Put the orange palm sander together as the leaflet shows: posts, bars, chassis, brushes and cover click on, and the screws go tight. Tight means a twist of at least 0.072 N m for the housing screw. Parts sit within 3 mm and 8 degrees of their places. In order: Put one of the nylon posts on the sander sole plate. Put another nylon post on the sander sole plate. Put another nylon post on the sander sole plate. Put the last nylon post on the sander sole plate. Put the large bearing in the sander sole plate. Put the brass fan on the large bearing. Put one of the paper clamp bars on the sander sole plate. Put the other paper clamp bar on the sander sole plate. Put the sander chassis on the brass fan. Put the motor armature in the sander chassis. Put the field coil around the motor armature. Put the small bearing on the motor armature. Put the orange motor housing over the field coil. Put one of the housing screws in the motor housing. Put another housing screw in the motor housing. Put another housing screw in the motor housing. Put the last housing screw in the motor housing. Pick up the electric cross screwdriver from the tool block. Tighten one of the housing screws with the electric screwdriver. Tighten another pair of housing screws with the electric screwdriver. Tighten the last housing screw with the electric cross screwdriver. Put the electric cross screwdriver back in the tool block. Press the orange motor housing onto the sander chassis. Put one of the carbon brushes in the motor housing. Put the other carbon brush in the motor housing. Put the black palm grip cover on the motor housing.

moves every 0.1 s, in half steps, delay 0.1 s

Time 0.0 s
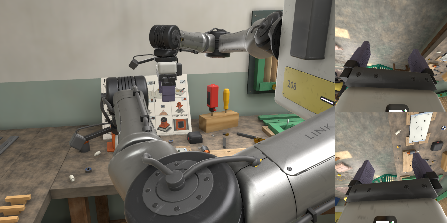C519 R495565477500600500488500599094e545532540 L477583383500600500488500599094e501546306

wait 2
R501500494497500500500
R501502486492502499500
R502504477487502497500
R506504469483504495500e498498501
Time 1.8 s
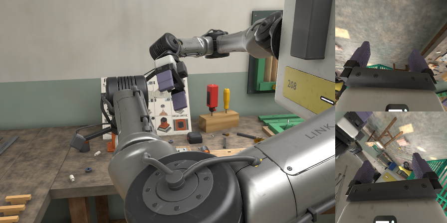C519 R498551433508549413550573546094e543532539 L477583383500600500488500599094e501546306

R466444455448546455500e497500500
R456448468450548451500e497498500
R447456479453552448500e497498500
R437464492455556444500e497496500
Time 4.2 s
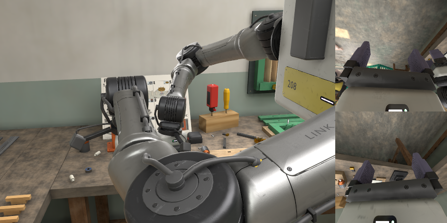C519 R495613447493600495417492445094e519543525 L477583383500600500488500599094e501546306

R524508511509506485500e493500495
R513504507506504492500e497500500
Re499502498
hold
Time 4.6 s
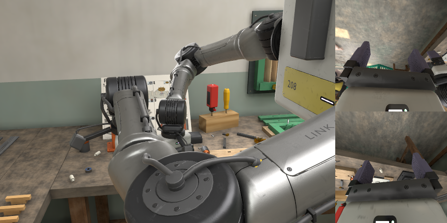C519 R499614449500600500415500448094e519544524 L477583383500600500488500599094e501546306

hold
hold
B500500509
B500500524
R500500497 B500500542
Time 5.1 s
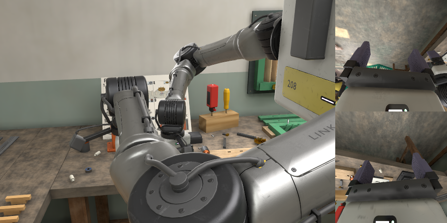C519 R496614445500600500417500444094e515544522 L478583378500600500483500599094e504546303

B500500555
B500500562
B500500562
B500500557
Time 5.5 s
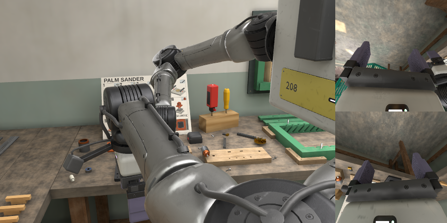C519 R490614429500600500427500431094e493544507 L482583361500600500468500595094e521546290

B500500546
B500500529
B500498512
B496490501
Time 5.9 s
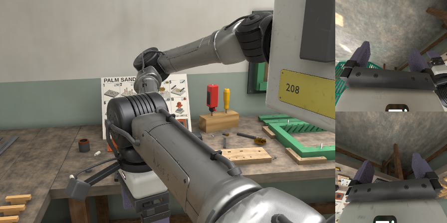C519 R487614419500600500434500425094e483544497 L486583350500600500458500591094e532546284

B491476498
B487462499
R498498510500500500500 B485455500
B486456501
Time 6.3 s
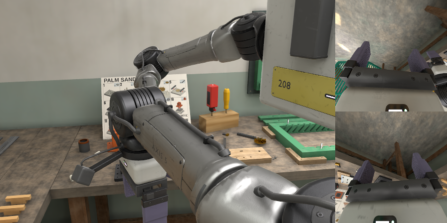C519 R485614435500600500434500425094e482544512 L484583366500600500459500591094e530546299

B489468501
hold
hold
hold
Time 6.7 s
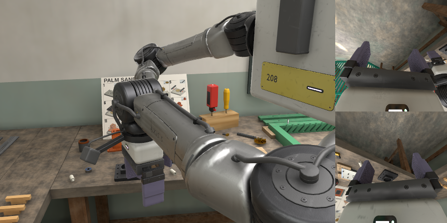C519 R485614443500600500434500425094e481544521 L483583374500600500459500591094e529546308

hold
hold
hold
hold
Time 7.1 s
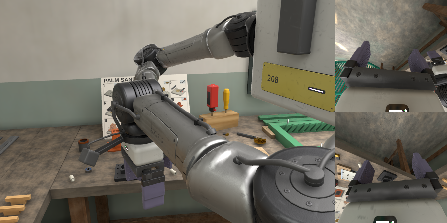C519 R485614443500600500434500425094e481544521 L483583374500600500459500591094e530546307

R487500519500504500500
R470500542500510500460
R452498568500518500460
R439496586500526500460
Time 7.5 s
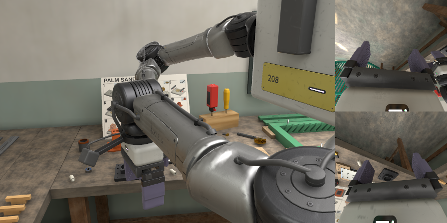C519 R477614453500600500427500432094e485540527 L483583374500600500459500591094e530546307

R432494597500534500500
R429492599500538500500
R427492601500540500460
R427492601501542502460
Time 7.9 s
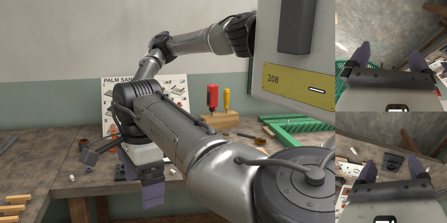C519 R463613472500600500412500452068e495531539 L483583374500600500459500591094e530546307

R427490601501544502460
R429490599500546500500
R427492601500546500500
R429492599500546500500
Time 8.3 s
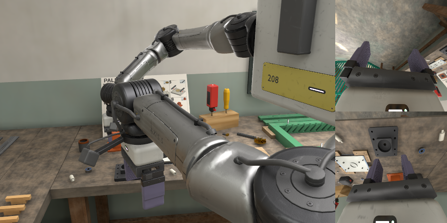C519 R447611494500600500401500484038e500527544 L483583374500600500459500591094e530546307

R429494599500546500500
R427498601501546502500
R427504601501546502500
R430510595501546502500e475510482
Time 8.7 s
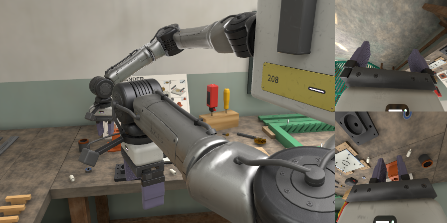C519 R432610516500600500402500519028e499527543 L483583374500600500459500591094e530546307

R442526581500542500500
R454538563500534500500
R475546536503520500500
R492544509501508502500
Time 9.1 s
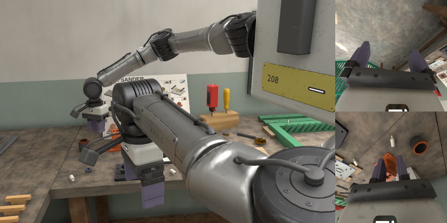C519 R422617530500600500410500543028e493532538 L483583374500600500459500591094e530546307

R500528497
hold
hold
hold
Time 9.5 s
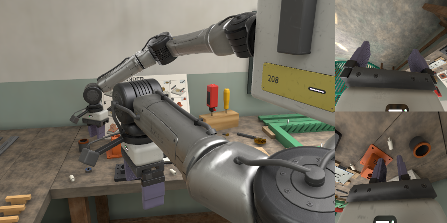C519 R422621530500600499410500543028e493534537 L483583374500600500459500591094e530546307

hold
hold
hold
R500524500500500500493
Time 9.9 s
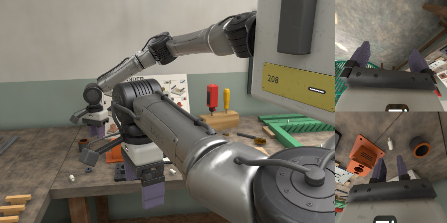C519 R422621529500600500410500543028e493534537 L483583374500600500459500591094e530546307

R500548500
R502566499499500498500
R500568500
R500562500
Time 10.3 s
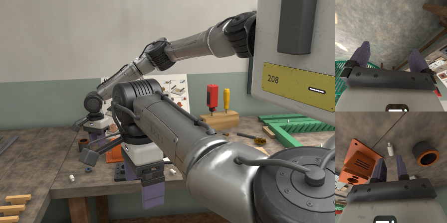C519 R422633529500600499410501543021e489541531 L483583374500600500459500591094e530546307

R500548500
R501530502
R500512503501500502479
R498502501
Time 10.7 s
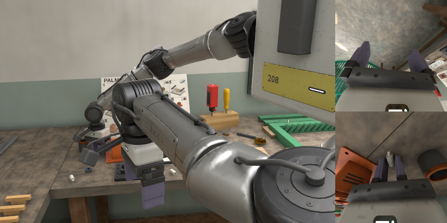C519 R422640530500600499410500543014e488546528 L483583374500600500459500591094e530546307

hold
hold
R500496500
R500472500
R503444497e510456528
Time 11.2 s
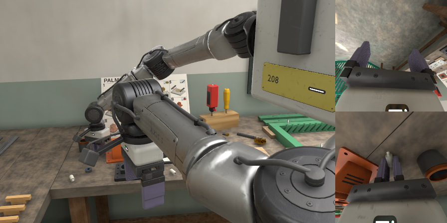C519 R422639529500600499410500543013e489544529 L483583374500600500459500591094e530546307

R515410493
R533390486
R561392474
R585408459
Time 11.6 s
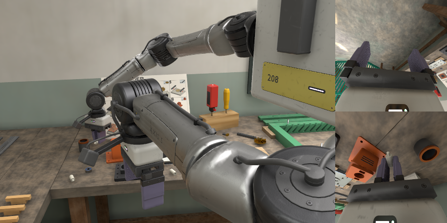C519 R429617526499600500410499543013e498529542 L483583374500600500459500591094e530546307

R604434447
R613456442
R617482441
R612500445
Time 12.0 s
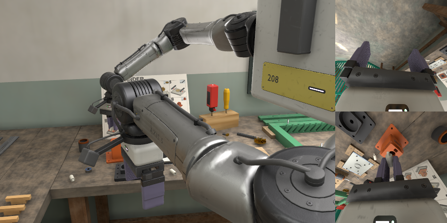C519 R449607516499600500410499543013e512518551 L483583374500600500459500591094e530546307

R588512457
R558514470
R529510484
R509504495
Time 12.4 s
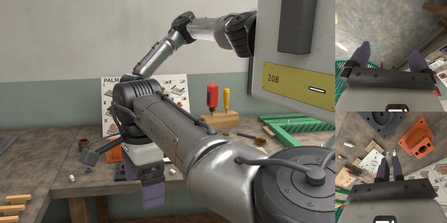C519 R466609508499600500410500543013e516516553 L483583374500600500459500591094e530546307

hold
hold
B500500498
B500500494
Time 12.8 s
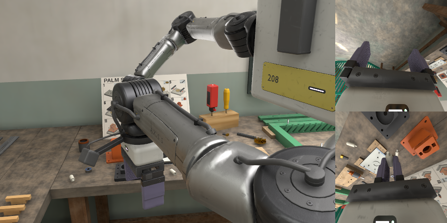C519 R466609508500600499410500543013e516516553 L483583374500600500459500591094e529546307

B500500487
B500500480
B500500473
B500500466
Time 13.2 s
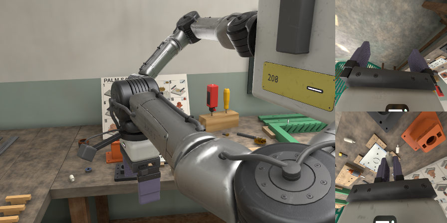C519 R473609516500600499413500550013e524516557 L480583381500600500465500594094e523546311

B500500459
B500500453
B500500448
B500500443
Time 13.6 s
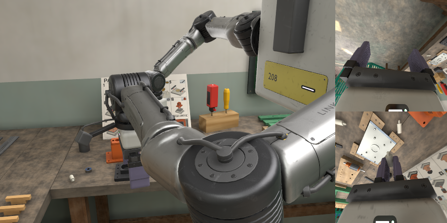C519 R486609530499600500420500560013e544516564 L477583395500600500477500597094e509546320

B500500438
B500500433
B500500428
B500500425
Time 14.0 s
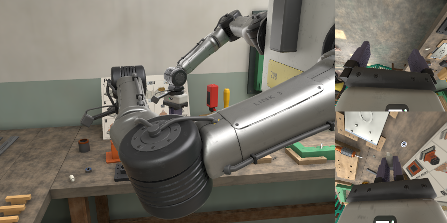C519 R510609548499600500433500575013e574516570 L474583417500600500497500600094e491546338

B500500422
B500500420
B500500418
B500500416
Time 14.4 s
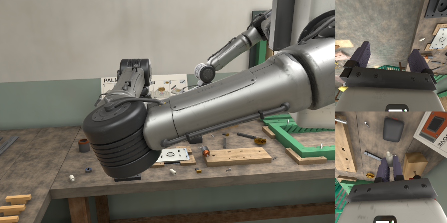C519 R543609562499600500453500588013e611516568 L478583444500600500521500598094e475546363

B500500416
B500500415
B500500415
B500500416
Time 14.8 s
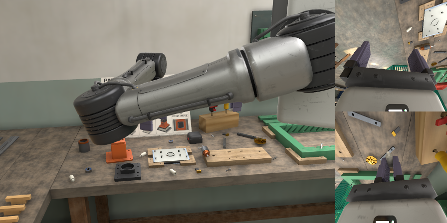C519 R581609568499600500477500597013e648516557 L488583471500600500545500589094e465546393

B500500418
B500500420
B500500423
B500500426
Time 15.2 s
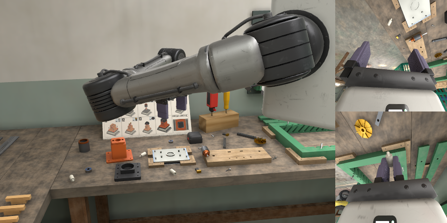C519 R618609565499600500501500600013e680516538 L504583493500600500565500576094e462546423

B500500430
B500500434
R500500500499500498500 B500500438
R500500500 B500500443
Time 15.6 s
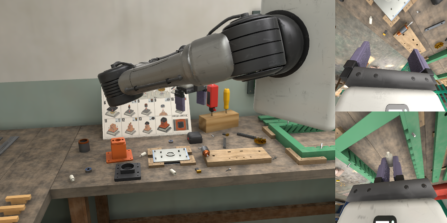C519 R647609556500600500522500598013e702516517 L520583508500600500579500561094e466546448

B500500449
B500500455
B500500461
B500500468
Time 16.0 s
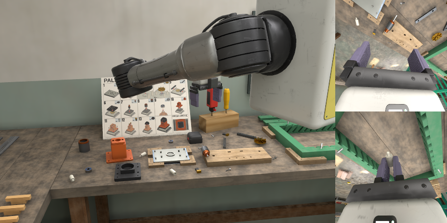C519 R666609546500600500535500594013e715516500 L534583517500600500587500549094e471546465

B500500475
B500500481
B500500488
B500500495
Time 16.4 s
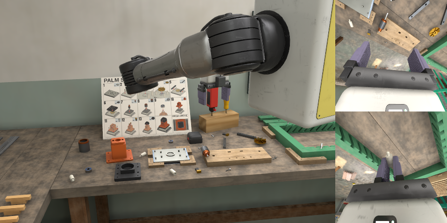C519 R674609541500600500541500591013e720516492 L540583520500600500590500544094e475546471

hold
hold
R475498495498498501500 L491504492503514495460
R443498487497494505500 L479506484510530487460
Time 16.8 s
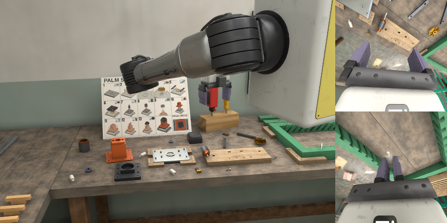C519 R672609541499600499540501592013e720517493 L540583519502600501592498540094e473546470

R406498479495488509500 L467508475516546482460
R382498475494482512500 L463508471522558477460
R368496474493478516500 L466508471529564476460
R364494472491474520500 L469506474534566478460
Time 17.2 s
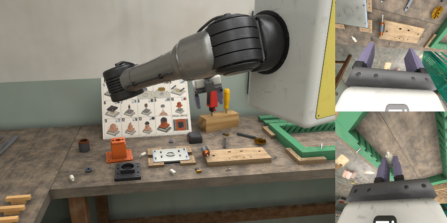C519 R648608535491599495528508596013e715524502 L532585513520597513598480499065e460549456

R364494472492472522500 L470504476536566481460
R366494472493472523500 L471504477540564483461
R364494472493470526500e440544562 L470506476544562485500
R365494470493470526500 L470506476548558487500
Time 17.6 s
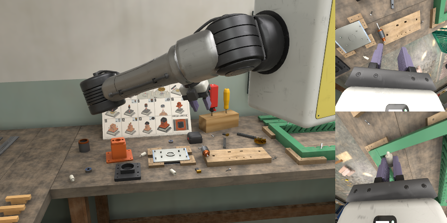C519 R619607529476596485505516599013e703534514 L526586508542587526582476448029e450552437

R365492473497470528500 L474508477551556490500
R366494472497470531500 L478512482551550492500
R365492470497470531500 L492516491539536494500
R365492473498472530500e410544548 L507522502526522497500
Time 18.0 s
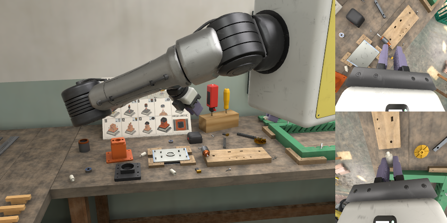C519 R589605522461589475479518596013e686545526 L522589504558573536557496418017e446554422

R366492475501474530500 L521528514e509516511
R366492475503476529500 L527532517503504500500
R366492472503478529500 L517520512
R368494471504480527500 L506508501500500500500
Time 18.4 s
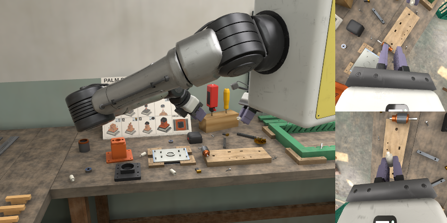C519 R560604516448579467458510590013e665554533 L526594507560571537552500415017e448557425

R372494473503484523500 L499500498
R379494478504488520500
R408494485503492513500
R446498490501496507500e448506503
